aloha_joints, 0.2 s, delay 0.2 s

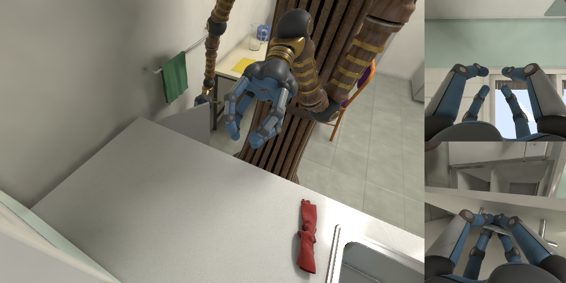R joints -60 -43 3 36 33 69 51, 149 -467 732, 84 35 -42, 55 -54 64, 6, tips 0 -17 176, 6 -4 179, 0 9 180, -8 -3 180. L joints -21 7 -8 141 -30 -93 -26, 632 109 1359, 86 12 -50, -45 65 -61, 48, tips 0 34 179, 34 0 179, 0 -34 179, -33 0 179. Torso joints 636. Camera 936 250 1701, -53 -40 -75, -61 79 0
[-0.360, 0.117, -0.133, 2.460, -0.528, -1.622, -0.453, 0.24, 0.000, 0.034, 0.179, 0.034, 0.000, 0.179, 0.000, -0.034, 0.179, -0.033, 0.000, 0.179, -1.053, -0.749, 0.056, 0.631, 0.575, 1.211, 0.893, 0.03, 0.000, -0.017, 0.176, 0.006, -0.004, 0.179, 0.000, 0.009, 0.180, -0.008, -0.003, 0.180, 0.636]

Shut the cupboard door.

[-0.360, 0.117, -0.133, 2.460, -0.528, -1.623, -0.453, 0.24, 0.000, 0.034, 0.179, 0.034, 0.000, 0.179, 0.000, -0.034, 0.178, -0.034, 0.000, 0.179, -1.000, -0.779, 0.053, 0.809, 0.592, 1.091, 0.804, 0.00, 0.000, 0.007, 0.161, -0.034, 0.000, 0.143, 0.000, -0.035, 0.143, 0.034, 0.000, 0.143, 0.636]
